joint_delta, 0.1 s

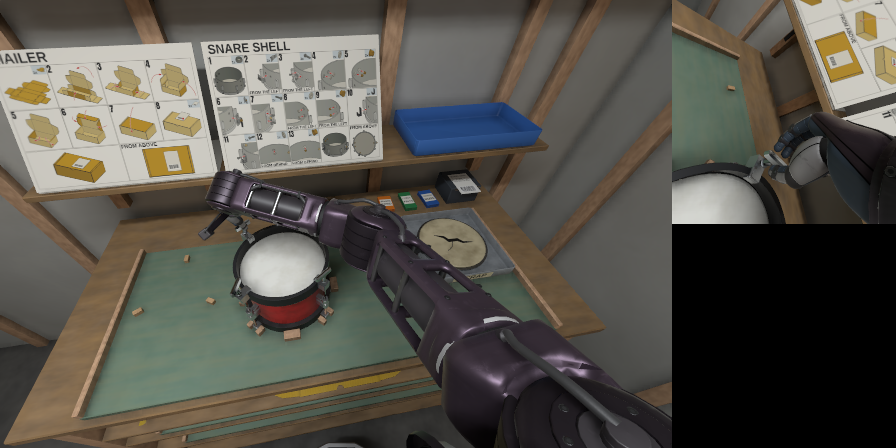R joints 69 9 -71 66 34 -68 29, 648 10 225, 10 -24 -97, 92 39 0, 16, tips 12 25 104, 21 54 105, 6 54 106, -9 34 51, -18 33 47. Torso joints 835. Base. Head -22 46. Camera 127 -32 707, 64 -26 -72, -37 -93 0

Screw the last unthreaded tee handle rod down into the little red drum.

R502501501504502495500500t500500500i500500500m500500500r500501503l501499501 B500500500 E501500
